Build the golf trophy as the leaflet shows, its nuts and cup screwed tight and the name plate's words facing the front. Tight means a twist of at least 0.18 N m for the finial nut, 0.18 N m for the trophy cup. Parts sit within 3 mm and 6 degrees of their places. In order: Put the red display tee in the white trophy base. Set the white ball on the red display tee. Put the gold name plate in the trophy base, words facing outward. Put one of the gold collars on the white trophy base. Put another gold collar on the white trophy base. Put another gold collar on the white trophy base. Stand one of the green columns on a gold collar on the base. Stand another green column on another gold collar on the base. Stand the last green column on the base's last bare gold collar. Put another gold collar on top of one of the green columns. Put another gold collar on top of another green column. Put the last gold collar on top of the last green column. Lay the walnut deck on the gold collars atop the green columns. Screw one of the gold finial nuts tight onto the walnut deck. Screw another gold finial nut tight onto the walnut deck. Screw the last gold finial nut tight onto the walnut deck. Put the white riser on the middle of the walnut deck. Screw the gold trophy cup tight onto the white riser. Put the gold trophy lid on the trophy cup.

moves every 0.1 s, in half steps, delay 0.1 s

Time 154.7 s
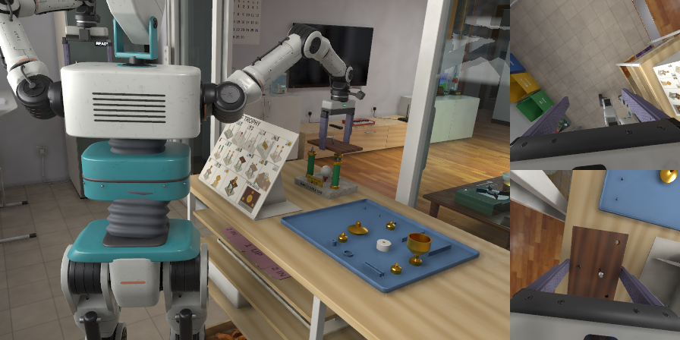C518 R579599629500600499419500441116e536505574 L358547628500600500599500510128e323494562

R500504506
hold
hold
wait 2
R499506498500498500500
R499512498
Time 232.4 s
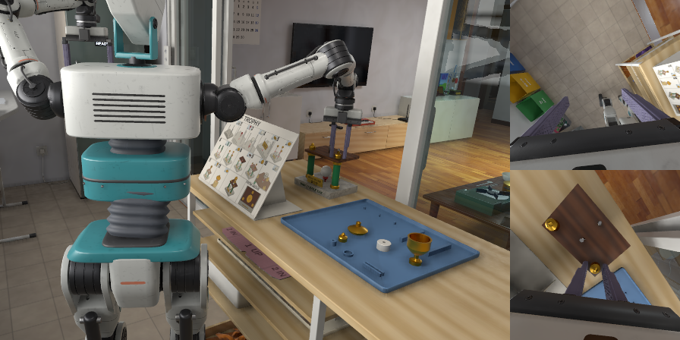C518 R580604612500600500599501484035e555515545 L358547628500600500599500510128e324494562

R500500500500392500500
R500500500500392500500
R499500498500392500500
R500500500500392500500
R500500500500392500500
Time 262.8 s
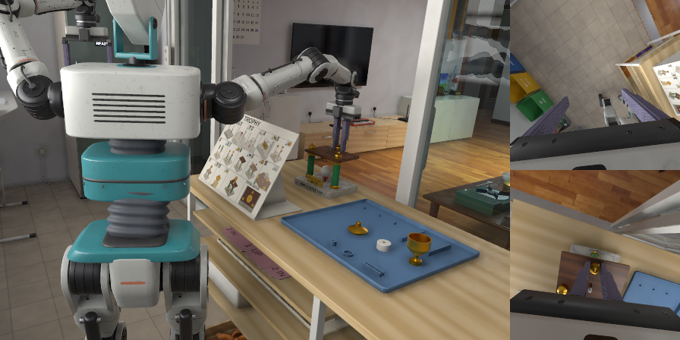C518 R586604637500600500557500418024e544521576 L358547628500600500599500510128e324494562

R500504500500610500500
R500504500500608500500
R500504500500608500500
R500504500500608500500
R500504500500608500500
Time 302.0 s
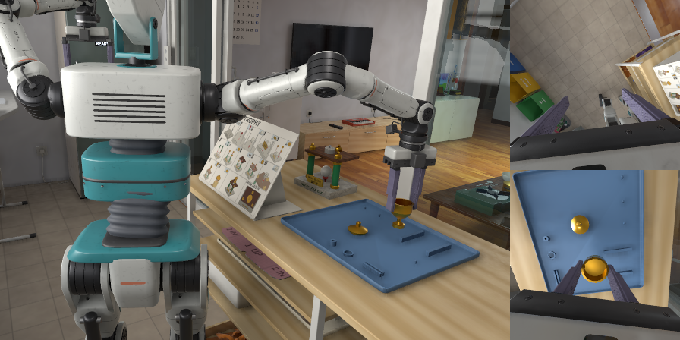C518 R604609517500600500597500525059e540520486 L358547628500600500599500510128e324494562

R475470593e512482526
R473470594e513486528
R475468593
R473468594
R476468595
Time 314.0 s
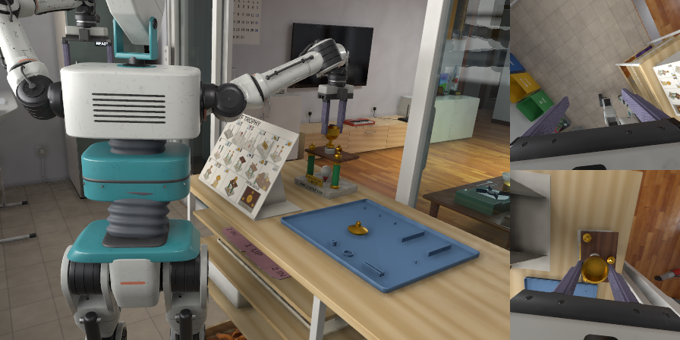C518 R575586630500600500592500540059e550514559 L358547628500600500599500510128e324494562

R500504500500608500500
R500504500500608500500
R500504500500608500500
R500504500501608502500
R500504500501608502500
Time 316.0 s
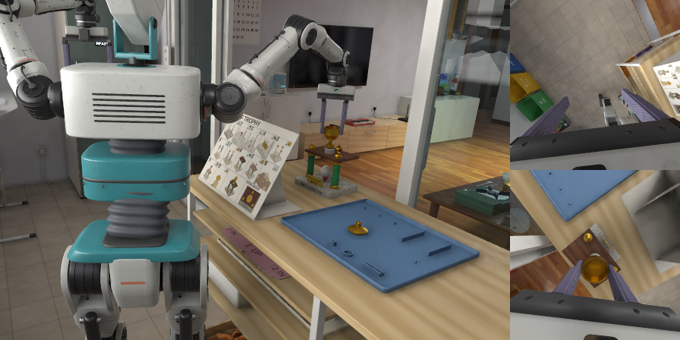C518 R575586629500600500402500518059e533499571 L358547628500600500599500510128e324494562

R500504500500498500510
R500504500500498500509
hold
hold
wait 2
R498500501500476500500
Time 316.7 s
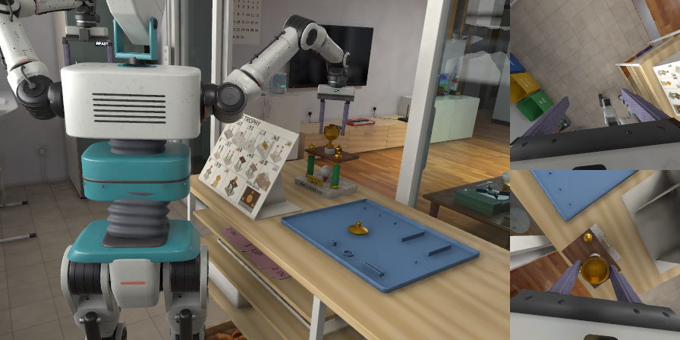C518 R576587629500600500402500518068e533499571 L358547628500600500599500510128e324494562

R498500501500430500500
R500500500500400500500
R502500499500394500500
R500500500500392500500
R500498500500392500500
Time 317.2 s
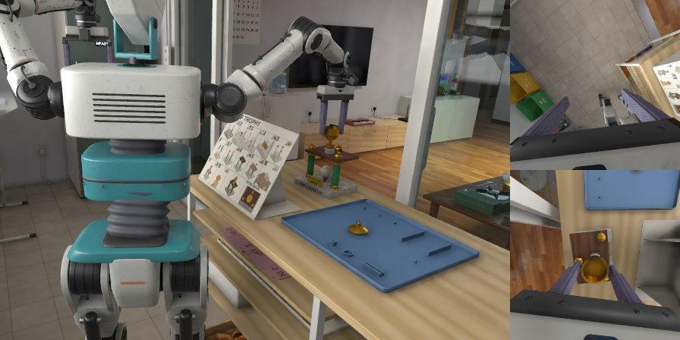C518 R575587629500600500412500453068e537501568 L358547628500600500599500510128e324494562

R500498500500392500500
R500500500500392500500
R501500502500392500500
R500500500500392500500
R500500500500392500500
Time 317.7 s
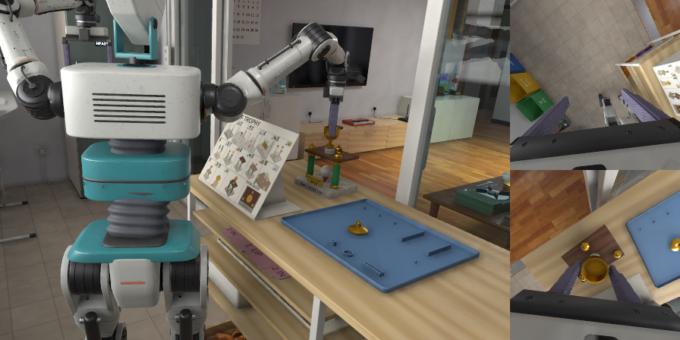C518 R575586630500600500496500400068e543505564 L358547628500600500599500510128e324494562

R500500500500392500500
R500500500501392502500
R500500500501392502500
R500500500500392500500
R500500500500392500500
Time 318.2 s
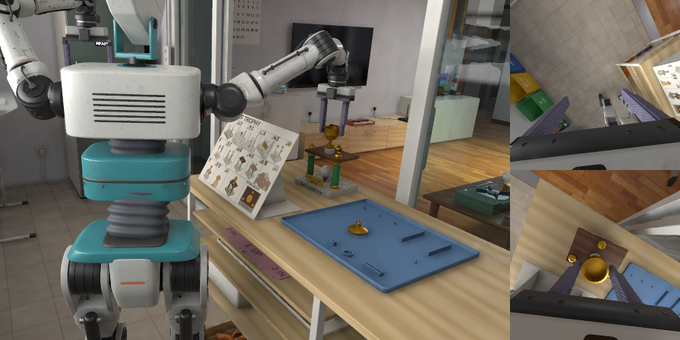C518 R575586630500600500579500438068e547510560 L358547628500600500599500510128e324494562

R500500500500392500500
R502500499500392500500
R500500500500392500500
R500500500500392500500
R500500500500392500500
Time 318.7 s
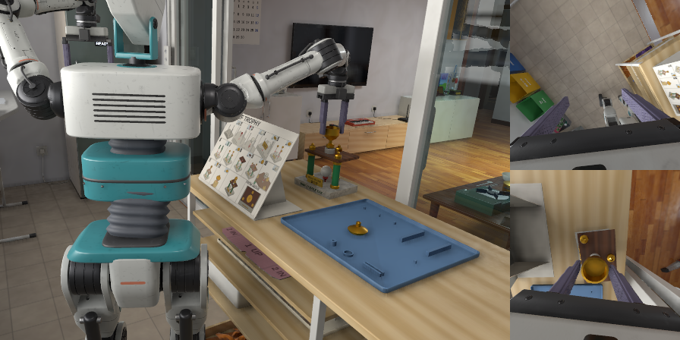C518 R575586630500600500589500546068e550514559 L358547628500600500599500510128e324494562

R500500500500392500500
R499500498500392500500
R500500500500392500500
R500500500500392500500
R500500500500392500500
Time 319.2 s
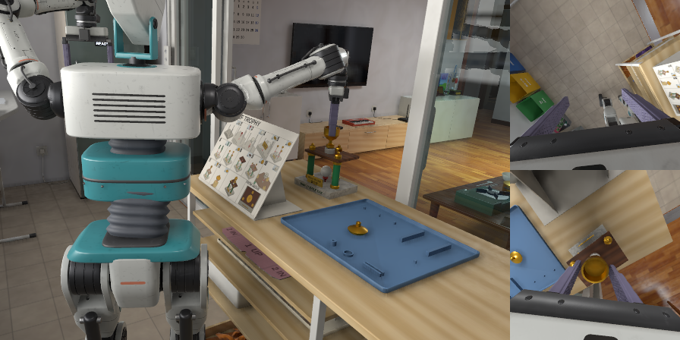C518 R575586630500600500504500600068e552518558 L358547628500600500599500510128e324494562

R500498500500416500500
R500500500500460500500
hold
hold
R500500500500502500486
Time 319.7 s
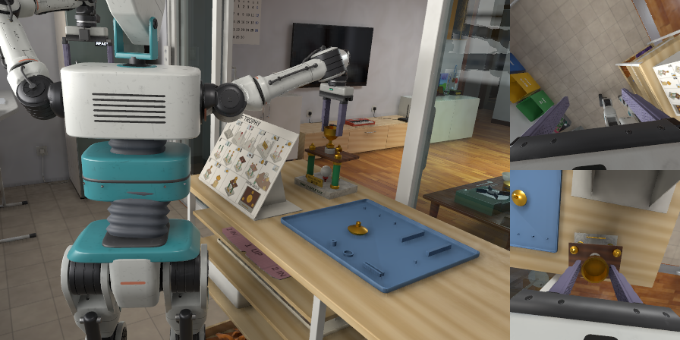C518 R575586630500600500447500585068e553519558 L358547628500600500599500510128e324494562

hold
hold
hold
hold
hold
R500500500500524500500
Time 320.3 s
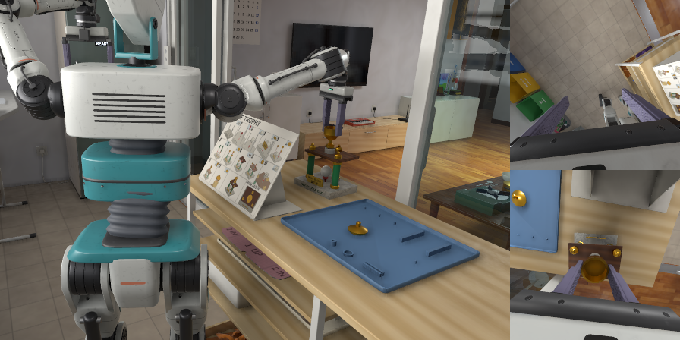C518 R575586630500600500448500585060e553519558 L358547628500600500599500510128e324494562

R500500500500570500500
R500500500500600500500
R500502500500606500500e498496501
R500502500500608500500
R500502500500608500500
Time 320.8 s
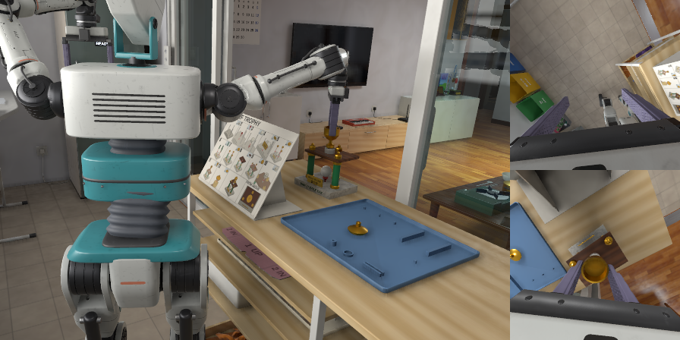C518 R575586630500600500522500598060e552518558 L358547628500600500599500510128e324494562

R500502500500608500500
R500504500500608500500
R500504500500608500500
R500504500500608500500
R500504500500610500500
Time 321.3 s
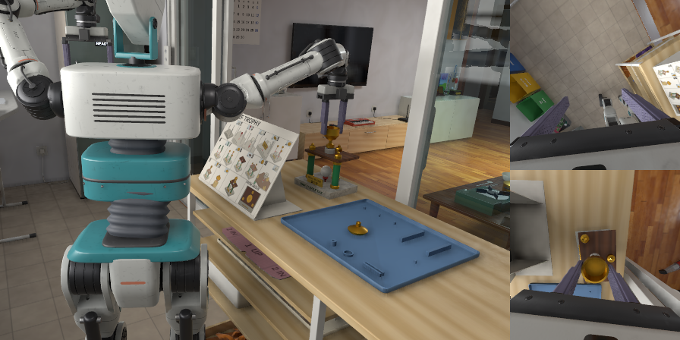C518 R575586629500600500595500530060e550514559 L358547628500600500599500510128e324494562

R500504500501610502500
R500504500501608502500
R500504500500608500500
R500504500500608500500
R500504500501608502500
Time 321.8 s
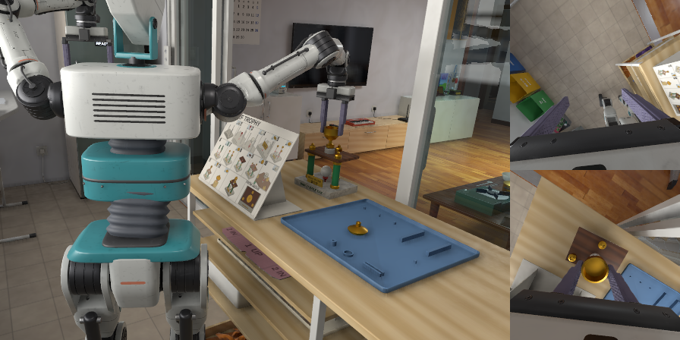C518 R575586629500600500574500432060e547510560 L358547628500600500599500510128e324494562

R500504500501608502500
R500504500500608500500
R500504500500608500500
R500504500501608502500
R500504500500608500500
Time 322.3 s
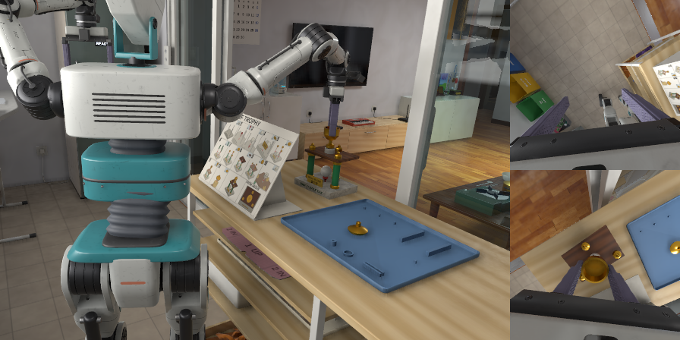C518 R575586629500600500479500402060e543505563 L358547628500600500599500510128e324494562

R500504500500610500500
R500504500500610500500
R500504500500608500500
R500504500500608500500
R500504500500608500500
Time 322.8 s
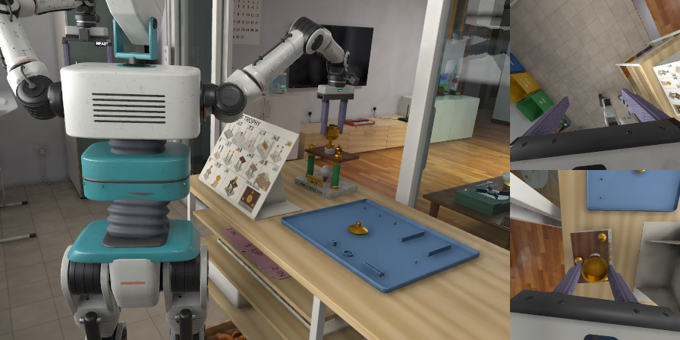C518 R575586630500600500408500460060e537501568 L358547628500600500599500510128e324494562

R500504500500582500500
R500504500500538500500
hold
hold
R500504500500500500510
R500504500500500500509
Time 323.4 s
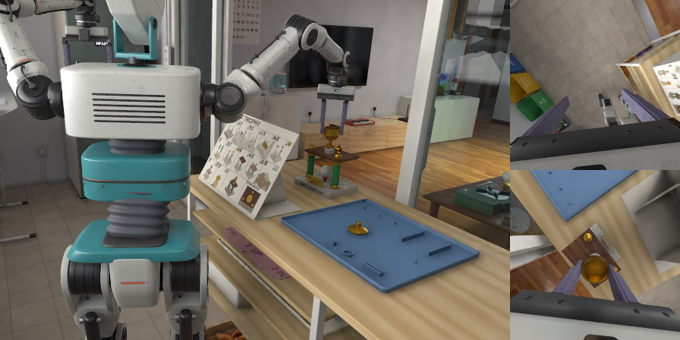C518 R575586630500600500402500518060e533499571 L358547628500600500599500510128e324494562

hold
hold
hold
hold
R498498501500490500500
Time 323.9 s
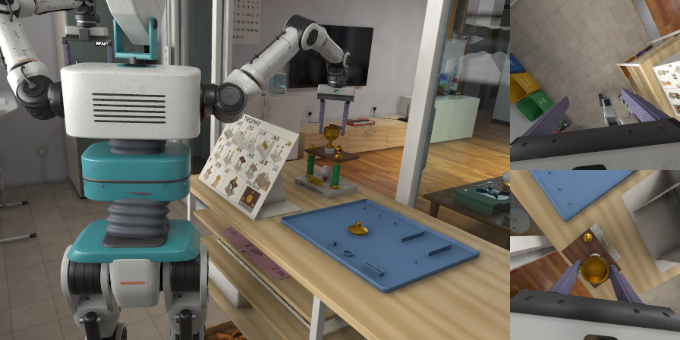C518 R575587629500600500402500518069e533499571 L358547628500600500599500510128e324494562

R498498501500452500500
R500500500500412500500
R502500499500396500500
R500500500500392500500
R500498500500392500500
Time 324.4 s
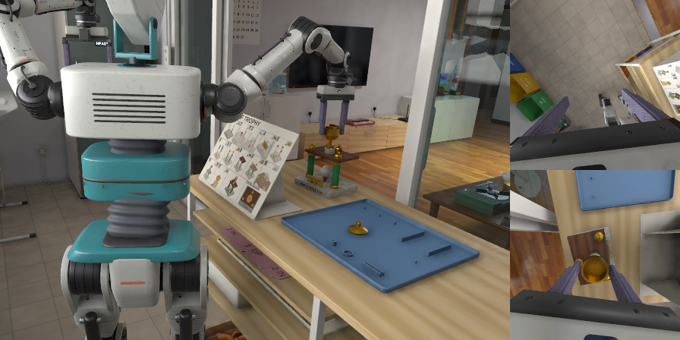C518 R575587629500600500407500463069e537500568 L358547628500600500599500510128e324494562

R500498500500392500500
R500500500500392500500
R501500502502392499500
R500500500500392500500
R500500500500392500500
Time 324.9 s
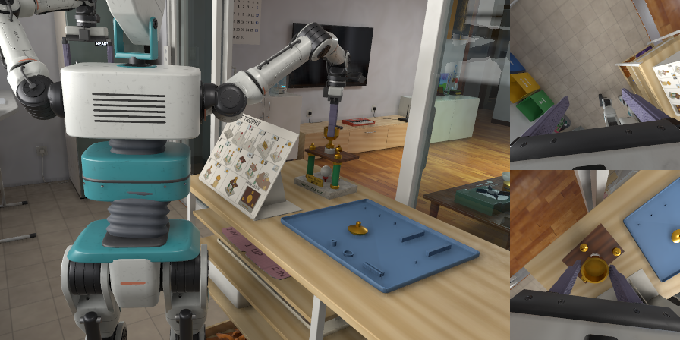C518 R575586630500600500486500401069e543505563 L358547628500600500599500510128e324494562

R500500500500392500500
R500500500500392500500
R500500500500392500500
R500500500501392502500
R500500500500392500500
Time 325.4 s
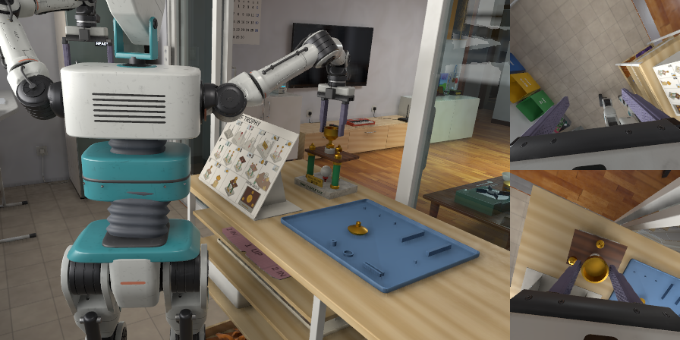C518 R575586630500600500572500430069e547510561 L358547628500600500599500510128e324494563

R500500500500392500500
R500500500500392500500
R500500500500392500500
R500500500500392500500
R500500500500392500500
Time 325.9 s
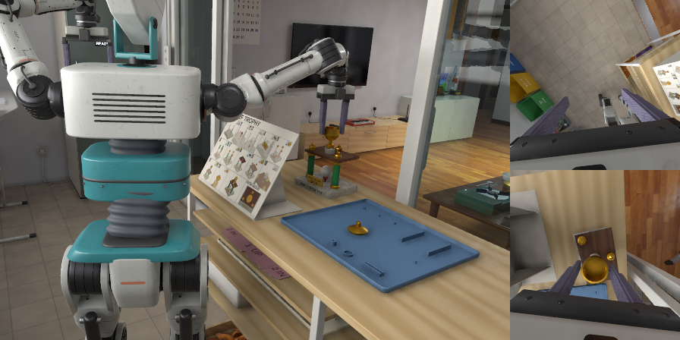C518 R575586630500600500593500537069e550514559 L358547628500600500599500510128e324494563

R500500500500392500500
R499500498500392500500
R499500498500392500500
R500500500500392500500
R500500500500392500500
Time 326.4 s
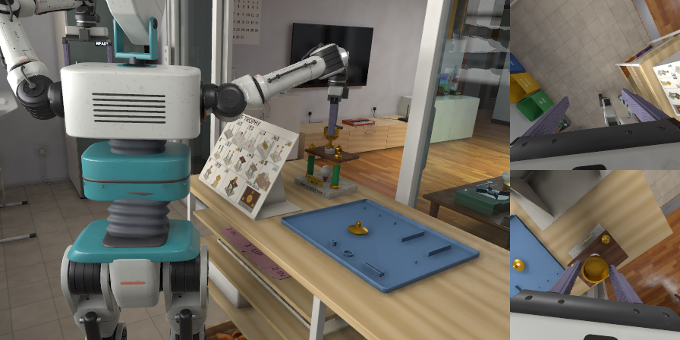C518 R575586629500600500515500599069e552518558 L358547628500600500599500510128e324494562

R500498500500400500500
R500500500500438500500
R500500500500478500500
hold
R500500500500502500486
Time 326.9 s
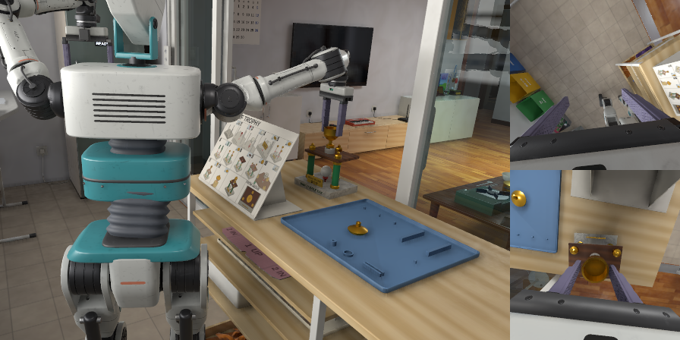C518 R575586629500600500448500585069e553519557 L358547628500600500599500510128e324494562

hold
hold
hold
hold
hold
R500500500500508500500
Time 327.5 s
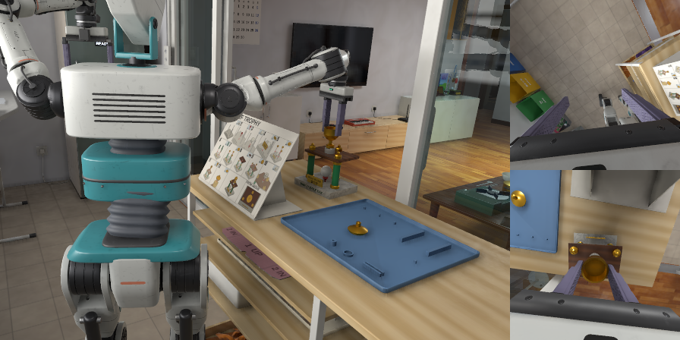C518 R575586630500600500448500585060e553519557 L358547628500600500599500510128e324494562

R500500500500546500500
R500500500500586500500e498494504
R500500500498604501500
R500502500498608501500
R500502500498608501500
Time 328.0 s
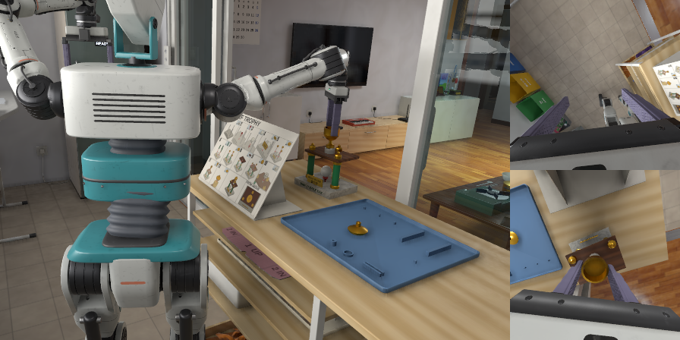C518 R575586630500600500490500600060e553518558 L358547628500600500599500510128e324494562

R500502500498608501500
R500502500498610501500e495492504
R500504500498610501500
R500504500498608501500
R500504500498608501500
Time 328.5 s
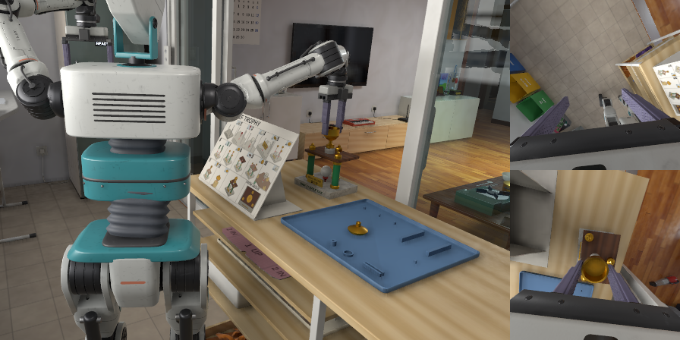C518 R575586630500600501587499549060e551515558 L358547628500600500599500510128e324494562

R500504500498608501500
R500504500498608501500
R500504500500608503500
R500504500500608503500
R500504500500608503500
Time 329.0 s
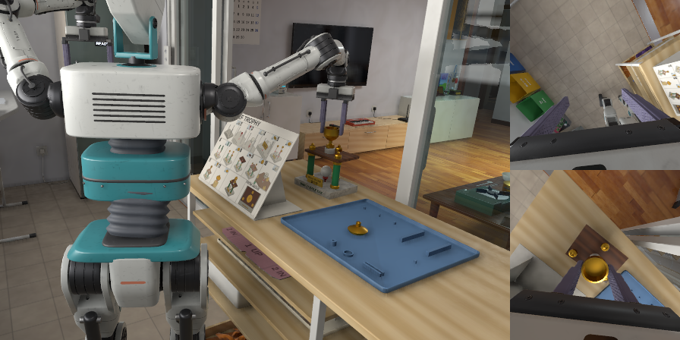C518 R575586630501600500586499450060e548510560 L358547628500600500599500510128e323494563

R500504500500610503500
R500504500501610502500
R500504500500608500500
R498504501500608500500
R498504501500608500500
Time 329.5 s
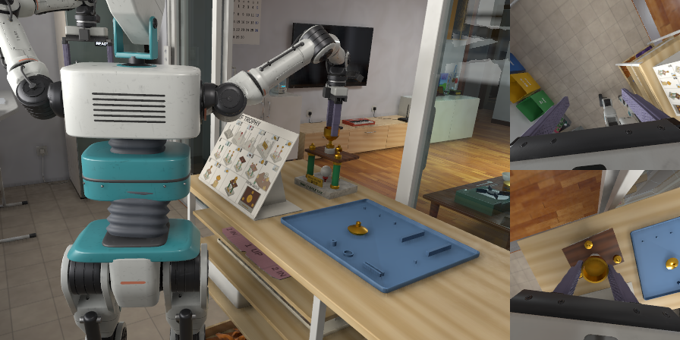C518 R575586629500600500499500400060e544506563 L358547628500600500599500510128e323494563

R498504501500608500500
R500504500500608500500
R500504500500608500500
R498504501500608500500
R498504501500608500500
